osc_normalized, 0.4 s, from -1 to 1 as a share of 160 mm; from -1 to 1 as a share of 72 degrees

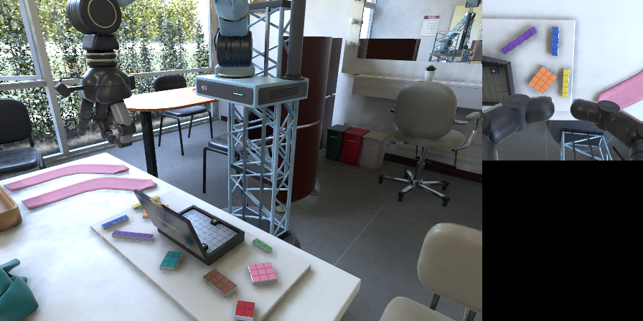R 653 246 206, -1 0 -100, 7 -100 0, 16, tips 0 -21 158, 30 124 158, 0 18 160, -30 124 158. Base. Camera 887 933 438, -63 -68 -38, -74 68 1

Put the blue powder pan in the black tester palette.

[0.057, 0.027, -0.260, -0.001, 0.003, 0.000, 0.80, 0.000, 0.000, 0.000, 0.000, 0.000, 0.000, 0.000, 0.000, 0.000, 0.000, 0.000, 0.000, 0.000, 0.000, 0.000]
